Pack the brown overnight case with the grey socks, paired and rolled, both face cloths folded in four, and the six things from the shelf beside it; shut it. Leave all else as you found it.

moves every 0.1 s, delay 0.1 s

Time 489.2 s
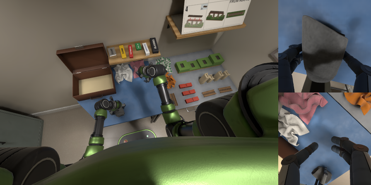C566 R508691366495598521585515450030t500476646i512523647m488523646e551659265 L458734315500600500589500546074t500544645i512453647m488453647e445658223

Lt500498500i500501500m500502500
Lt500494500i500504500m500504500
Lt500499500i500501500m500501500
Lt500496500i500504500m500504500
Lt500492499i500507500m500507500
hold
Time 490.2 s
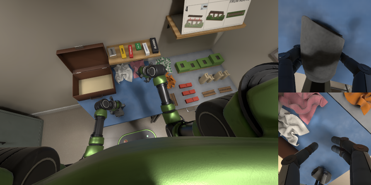C566 R508691366495598521585515450030t500476646i512523647m488523646e551659265 L458734315500600500589500546051t500532644i512464646m488464646e445658223

Lt500494500i500506500m500505500
Lt500495500i500505500m500505500
Lt500495500i500505500m500506500
Lt500495499i500505499
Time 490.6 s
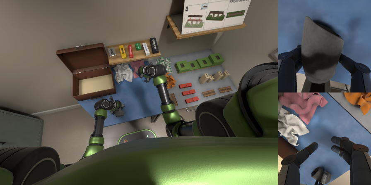C566 R508691366495598521585515450030t500476646i512523647m488523646e551659265 L458734315500600500589500546038t500525644i512471646m488470646e445658223

Lt500495499i500505499m500505499
Lt500495499i500505499m500505499
Li500504500
Lt500497500i500504500m500503500
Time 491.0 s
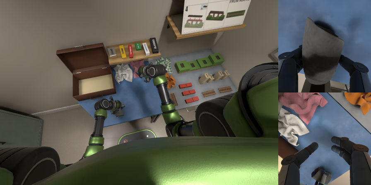C566 R508691366495598521585515450030t500476646i512523647m488523646e551659265 L458734315500600500589500546028t500521644i512475645m488476645e445658223

Lt500497500i500504500m500503500
Lt500497500m500503500
Lt500497500i500503500m500503500
Lt500498500
Lt500499500i500501500m500501500
Lt500500501
Lt500501501i500500501m500500501
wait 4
L500493500
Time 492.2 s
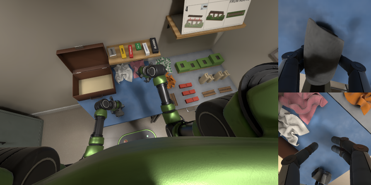C566 R508691366495598521585515450030t500476646i512523647m488523646e551659265 L458734315500600500589500546024t500519645i512478647m488478647e445658223

L499485500t500502500
L498475500502500501500t500503500
L497468500503500501500i500502500m500501500
L496463501504500501500
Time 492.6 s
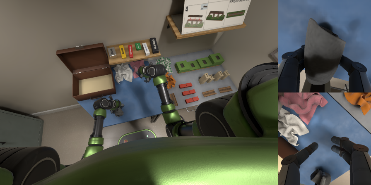C566 R508691366495598521585515450030t500476646i512523647m488523646e551659265 L458729315500600501589500546026t500521645i512478647m488478647e445658222

L494461501504500501500i500501500m500501500
L490461502505501502500
L486461503505501502500
L480461505506502502500
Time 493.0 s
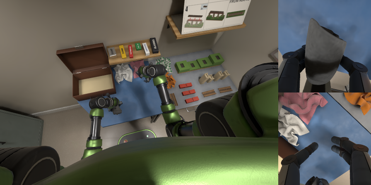C566 R508691366495598521585515450030t500476646i512523647m488523646e551659265 L455716316498600507589499546026t500522645i512479647m488479647e446658219

L476461506506502502500t500499501
L471463507506502502500
L468465508506502502500
L465469510506502502500t500499500
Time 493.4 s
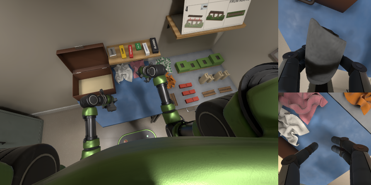C566 R508691366495598521585515450030t500476646i512523647m488523646e551659265 L447703319496599514590497544026t500522646i512479647m488479647e447657218

L464473511506503502500
L464478511505503502500t500499499
L465484511505503502500
L465489513
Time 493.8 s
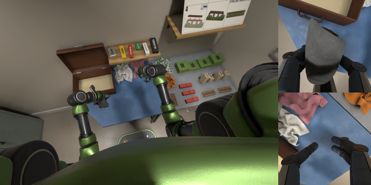C566 R508691366495598521585515450030t500476646i512523647m488523646e551659265 L435694323495598521591496541025t500521646i512479647m488479647e448658223

L464493514502502502500
L463494516500503501500
L462495517500503501500
L461496519500503501500
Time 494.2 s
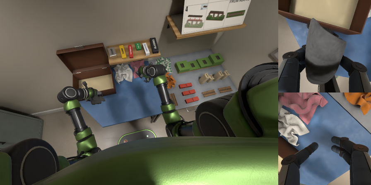C566 R508691366495598521585515450030t500476646i512523647m488523646e551659265 L422692328494597523593496538025t500521645i512479647m488479647e446659232

L460496520500503501500
L460496521500503501500
L461497522500503501500
L462498522499503501500
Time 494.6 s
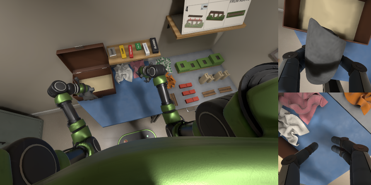C566 R508691366495598521585515450030t500476646i512523647m488523646e551659265 L408691335495597523594497534025t500521645i512479647m488479647e440658243

L463498523499503501500
L466499523498503501500
L468502523498503501500
L470507524496504501500
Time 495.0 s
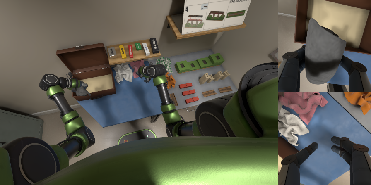C566 R508691366495598521585515450030t500476646i512523647m488523646e551659265 L396691343495597522595498531025t500521645i512479647m488479647e431656255

L470512524495504500500
L473517524495504500500
L476519522495503500500t500501500
L481517518496503500500
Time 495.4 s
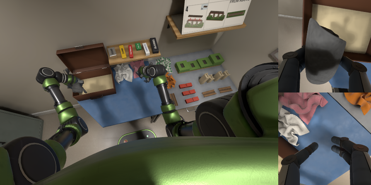C566 R508691366495598521585515450030t500476646i512523647m488523646e551659264 L386695351496599516596500526025t500521645i512479647m488479647e422650266

L486513514497502500500
L492508509
Lt500499500
hold
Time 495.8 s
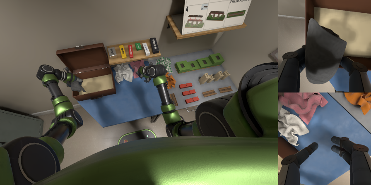C566 R509691365495598521585515450030t500476646i512523647m488523646e551659264 L381700356497599513597500524027t500522646i512479647m488479647e417645274

hold
hold
hold
hold
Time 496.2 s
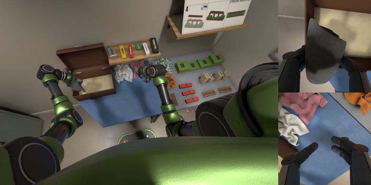C566 R509691365495598521585515450030t500476646i512523647m488523646e551659264 L381700356496599513597500524026t500522646i512479647m488479647e416645274

hold
Lt500499499
hold
hold
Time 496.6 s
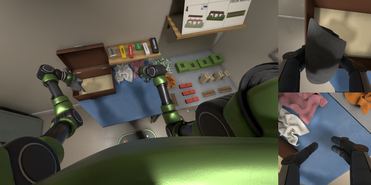C566 R509691365495598521585515450030t500476646i512523647m488523646e551659264 L381700356496599513597500524026t500522645i512479647m488479647e416645274

Lt500499500
hold
hold
hold
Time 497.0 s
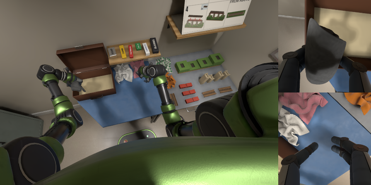C566 R509691365495598521585515450030t500476646i512523647m488523646e551659264 L381700356496599513597500524025t500521645i512479647m488479647e416645274

hold
hold
Lt500500501
L500499499
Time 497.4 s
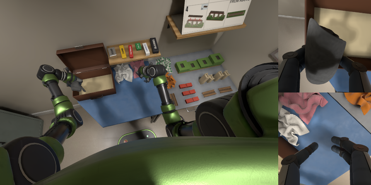C566 R509691365495598521585515450030t500476646i512523647m488523646e551659264 L381700356496599513597500524025t500521645i512479647m488479647e416645274

L499501498500500501500
L498504498499500503500
L497508498499500505500t500500499
L497511498499499507500
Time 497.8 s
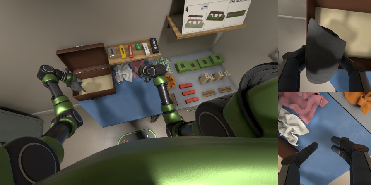C566 R509691365495598521585515450030t500476646i512523647m488523646e551659264 L380701356495599512597502524026t500522646i512479647m488479647e416645274

L496513497498499508500
L496514497498499509500
L496515497498499509500
L497515498498499509500
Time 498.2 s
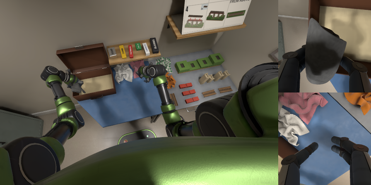C566 R509691365495598521585515450030t500476646i512523647m488523646e551659264 L378706355485598510596512525026t500522645i512479647m488479647e418646274

L499515498498499509500
L499515499499499508500
L500516499499499506500t500499500
L501517499
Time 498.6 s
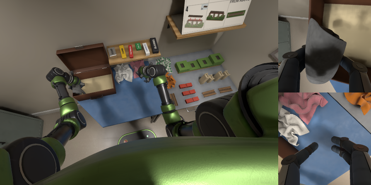C566 R509691365495598521585515450030t500476646i512523647m488523646e551659264 L377712355476597508594522526026t500522645i512479647m488479647e420647273

L501517499
L501516499
L503513499500500499500
L505510500501500497500
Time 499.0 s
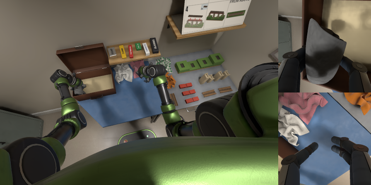C566 R508691365495598521585515450030t500476646i512523647m488523646e551659264 L377718355474596507594524526025t500522645i512480647m488480646e420647274

L509507502501501496500
L513505503501501495500
L517505503500501495500
L518505503500501494500
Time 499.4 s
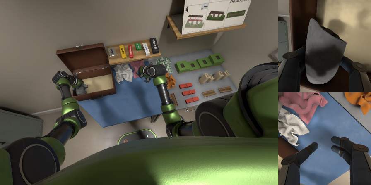C566 R509691365495598521585515450030t500476646i512523647m488523646e551659264 L381721356478597508595519526025t500521645i512479647m488479647e420646274

L517506503500501494500
L515507503501501494500
L514509502501500494500
L513510502501500493500
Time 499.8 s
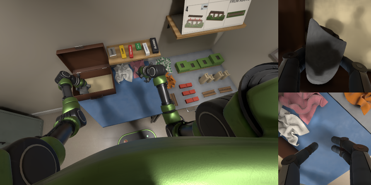C566 R508691365495598521585515450030t500476646i512523647m488523646e551659264 L386723357485599508596512525025t500521645i512479647m488479647e420645276

L512510502500501493500
L511510502500501494500
L509511502500501495500
L508511501500500495500
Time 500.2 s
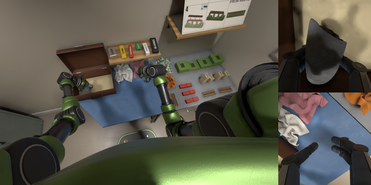C566 R509691365495598521585515450030t500476646i512523647m488523646e551659264 L390727358493599509597505524025t500521645i512479647m488479647e419644278

L506509500500500496500
L504506499500500497500
hold
L501501499
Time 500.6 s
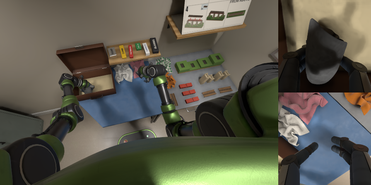C566 R509691365495598521585515450030t500476646i512523647m488523646e551659264 L392730359497600508597501524025t500521645i512479647m488479647e417642281

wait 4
Lt500500501
L501498499
hold
hold
Lt500500499
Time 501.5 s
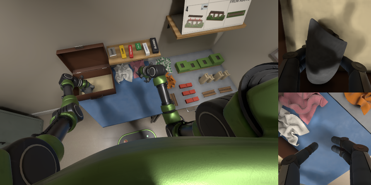C566 R509691365495598521585515450030t500476646i512523647m488523646e551659264 L392731359497600508597500524026t500522646i512479647m488479647e417641281

hold
hold
Lt500499499
hold
hold
hold
hold
hold
Lt500500501
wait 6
Lt500499499
hold
L501500499
L501502499
L501503499
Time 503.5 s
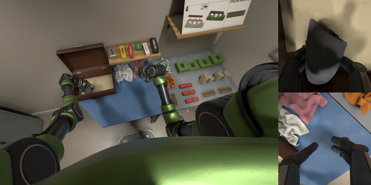C566 R509691365495598521585515450030t500476646i512523647m488523646e551659264 L392731359497600508597500524025t500521645i512479647m488479647e417641281

L501503500
L501503499
L501503499
L500503499
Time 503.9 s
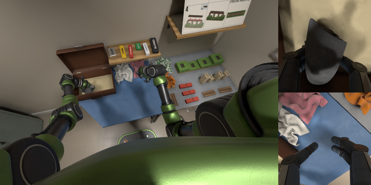C566 R509691365495598521585515450030t500476646i512523647m488523646e551659264 L392732359497600508597500524025t500521645i512479647m488479647e417641282

L500503499
L501503499
L501499499
Lt500501501
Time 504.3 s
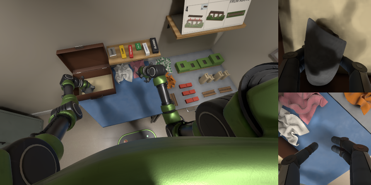C566 R508691365495598521585515450030t500476646i512523647m488523646e551659264 L392733359497600508597501524024t500521645i512479647m488480646e416640283

Lm500499501
hold
hold
Lm500499501
Lt500499499
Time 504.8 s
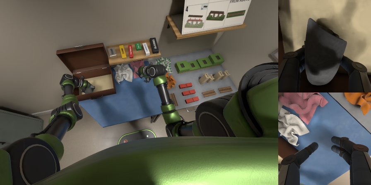C566 R508691365495598521585515450030t500476646i512523647m488523646e551659264 L392733359497600508597501524026t500522646i512479647m488480646e416640283

L499500499
L497500498
L494499497
L492499497500500499500m500498501
L490499496
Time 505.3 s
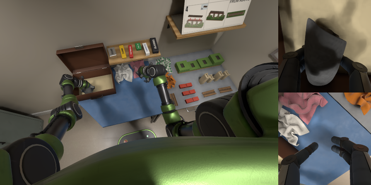C566 R508691366495598521585515450030t500476646i512523647m488523646e551659264 L391733359497600508597501524025t500522645i512479647m488481647e416640283

L489499496m500498501
L488499496
L489499496m500498500
L491499497501500500500
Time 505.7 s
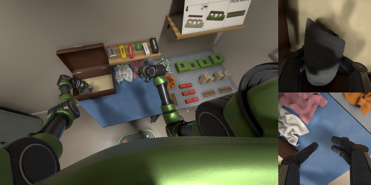C566 R508691365495598521585515450030t500476646i512523647m488523646e551659264 L388733358498600508597500524025t500522645i512479647m488480647e413638284

L493499497t500499500
L496499498
hold
Lm500501500
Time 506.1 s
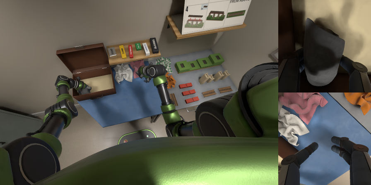C566 R508691365495598521585515450030t500476646i512523647m488523646e551659264 L385733357499600509597499524026t500522645i512479647m488478647e411637284

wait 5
Lt500499501
hold
hold
Lt500501500i500499500m500499500
L501498499500500501500t500499499i500501500m500501500
Lt500503499i500497500m500497500
L501497499499500502500t500501499i500501500m500501500
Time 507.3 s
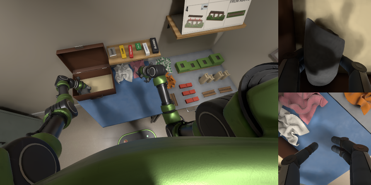C566 R509691365495598521585515450030t500476646i512523647m488523646e551659264 L385733357498600509597500524026t500522646i512479647m488479647e411637284

L500497499499500502500t500507500i500494500m500495500
L501497499499500503500t500503500i500499500m500499500
L501497499t500506500i500492500m500493500
L501497499499500503500t500501500i500498500m500498500
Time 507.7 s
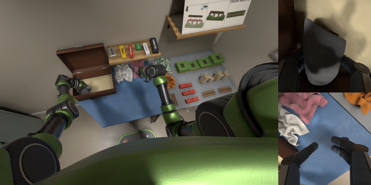C566 R509691365495598521585515450030t500476646i512523647m488523646e551659264 L385732357496600508597502524034t500527646i512476647m488476647e412638283

L501497498499500503500t500506500i500492500m500492500
L501498499499500503500t500501500i500499500m500498500
L501498499500500503500t500507500i500493500m500492500
L501498500500500503500t500502500i500499500m500499500
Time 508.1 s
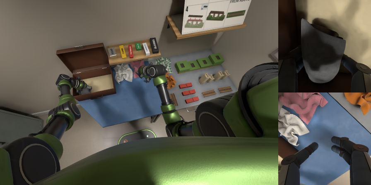C566 R509691365495598521585515450030t500476646i512523647m488523646e551659264 L385732357492600506597506524044t500531646i512470647m488470647e414639282

L501498499t500507500i500492500m500492500
L501499499499499503500t500501500i500498500m500499500
Lt500507500i500492500m500492500
L501499499499499503500t500502500i500499500m500499500
